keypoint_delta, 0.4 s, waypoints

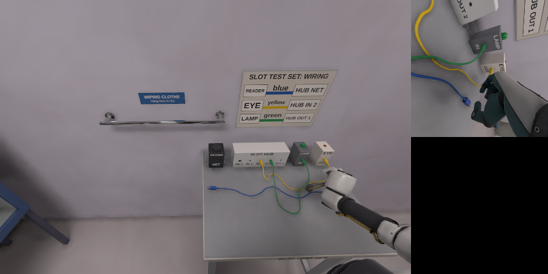R 583 652 459, 58 82 -3, 9 -3 100, 12, tips 17 28 107, 17 66 108, 6 44 74, -10 40 66, -22 39 59. Base. Camera 706, 0 62 78, 100 0 0

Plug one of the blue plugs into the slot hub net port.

R507503496508496497504497506t500500500i500500499m500500500l500500500 B501500500
